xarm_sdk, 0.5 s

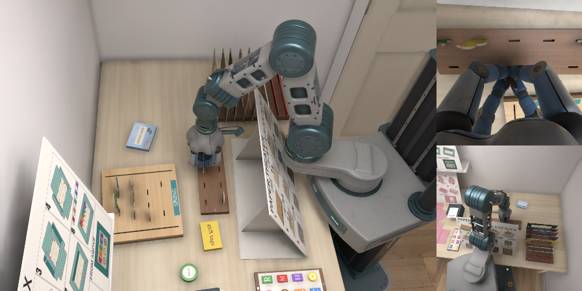R 424 -246 857, 0 0 -100, 89 45 0, 9, tips 0 -13 158, 13 0 158, 0 15 158, -14 0 159. Base. Camera 776 471 2017, -29 -52 -80, -91 40 7
arm.set_servo_cartesian([424.1, -245.6, 856.8, 179.8, 0.0, 116.7])
arm.set_gripper_position(50)
arm.move_thumb(0.0, -13.4, 158.2)
arm.move_index(13.1, 0.0, 158.1)
arm.move_middle(0.0, 15.0, 157.7)
arm.move_ring(-13.6, 0.0, 158.7)
base.move(0.0, 0.0, 0.0)

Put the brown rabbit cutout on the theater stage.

arm.set_servo_cartesian([443.0, -239.9, 882.2, 179.8, 0.0, 116.7])
arm.set_gripper_position(2)
arm.move_thumb(0.0, 2.1, 149.1)
arm.move_index(-9.7, 0.0, 144.1)
arm.move_middle(0.0, -6.9, 144.9)
arm.move_ring(10.8, 0.0, 143.1)
